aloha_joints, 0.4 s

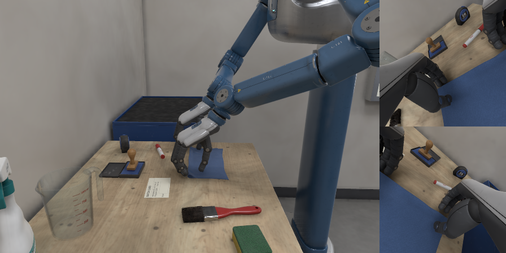R joints 32 2 -86 84 -4 -78 83, 519 220 26, -2 1 -100, 100 8 -2, 38, tips 21 37 177, 30 96 178, 6 96 178, -18 97 173, -39 99 155. L joints -10 58 -32 108 7 -43 61, 504 430 27, -2 0 -100, -100 -8 2, 38, tips 22 -37 176, 30 -96 178, 6 -96 178, -18 -97 173, -39 -100 155. Torso joints 743. Camera 465 1321 462, 5 -95 -30, -100 -6 0
[-0.181, 1.011, -0.560, 1.886, 0.124, -0.745, 1.069, 0.28, 0.022, -0.037, 0.176, 0.030, -0.096, 0.178, 0.006, -0.096, 0.178, -0.018, -0.097, 0.173, -0.039, -0.100, 0.155, 0.558, 0.039, -1.501, 1.459, -0.062, -1.361, 1.453, 0.28, 0.021, 0.037, 0.177, 0.030, 0.096, 0.178, 0.006, 0.096, 0.178, -0.018, 0.097, 0.173, -0.039, 0.099, 0.155, 0.743]

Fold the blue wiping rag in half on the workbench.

[-0.140, 1.026, -0.564, 1.896, 0.176, -0.768, 1.042, 0.29, 0.022, -0.036, 0.177, 0.030, -0.096, 0.178, 0.006, -0.096, 0.178, -0.018, -0.097, 0.173, -0.039, -0.100, 0.155, 0.581, 0.035, -1.476, 1.464, -0.037, -1.370, 1.424, 0.28, 0.021, 0.036, 0.177, 0.030, 0.096, 0.178, 0.006, 0.096, 0.177, -0.018, 0.097, 0.173, -0.039, 0.100, 0.155, 0.743]
